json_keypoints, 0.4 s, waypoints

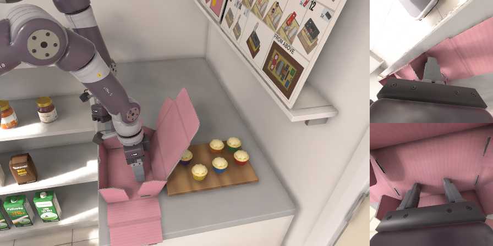R 487 5 16, 11 0 -99, 0 100 0, 60. L 420 132 33, 0 -32 -95, 75 62 -21, 0. Base. Camera 453 -611 683, 20 75 -63, 97 -23 4
{"right": {"points": [474.2, 5.3, 135.4, 486.8, -34.7, 16.1, 487.0, 45.3, 16.1]}, "left": {"points": [419.2, 170.8, 146.7, 427.1, 138.3, 31.0, 412.1, 125.8, 35.2]}, "base": [0.0, 0.0, 0.000]}

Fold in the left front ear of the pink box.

{"right": {"points": [473.8, 3.9, 128.4, 486.4, -36.3, 9.1, 486.8, 44.0, 9.1]}, "left": {"points": [411.8, 138.4, 149.0, 428.4, 107.0, 33.1, 396.7, 92.8, 37.7]}, "base": [-0.1, -0.1, 0.000]}
